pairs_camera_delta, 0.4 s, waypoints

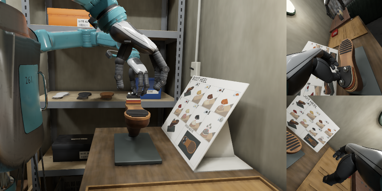R -10 -26 485, -2 99 15, 99 0 14, 69, tips 15 5 124, 21 89 126, 4 89 125. L -22 -12 827, -2 99 16, -63 -14 76, 19, tips 14 -29 124, 24 -63 125, 6 -63 125. Base. Camera 314, 2 -99 -15

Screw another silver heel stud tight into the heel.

R: position x=+0 y=+0 z=+0 thumb thumb_x=+1 thumb_y=+0 thumb_z=+0 index index_x=+0 index_y=+0 index_z=+0 middle middle_x=+0 middle_y=-1 middle_z=+0 | L: position x=+0 y=+0 z=+0 rotation rx=+0.6 ry=-34.3 rz=-5.2 grip=-1 thumb thumb_x=+0 thumb_y=+0 thumb_z=+0 index index_x=+0 index_y=+0 index_z=+0 middle middle_x=+0 middle_y=-1 middle_z=+0 | base forward=+0 left=+0 turn_left=+0.0
